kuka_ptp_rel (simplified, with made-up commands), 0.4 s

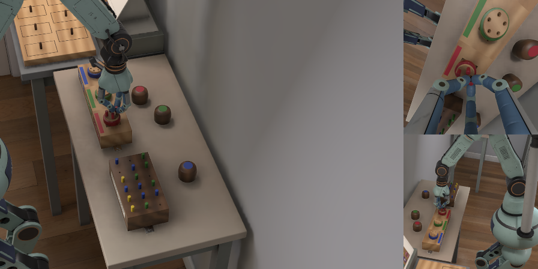R joints -6 19 121 -2 32 8, 386 44 104, -1 0 -100, 100 0 -1, 4, tips 0 -9 146, 9 5 146, -9 6 146. Torso joints 271. Base. Camera 84 -1274 1427, 28 63 -72, 94 -33 7

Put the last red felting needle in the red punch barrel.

GRIP(6.6)
SET_thumb({thumb_x 0.0, thumb_y -9.9, thumb_z 4.0})
SET_index({index_x 11.5, index_y 5.6, index_z 5.8})
SET_middle({middle_x -12.8, middle_y 6.9, middle_z 6.7})
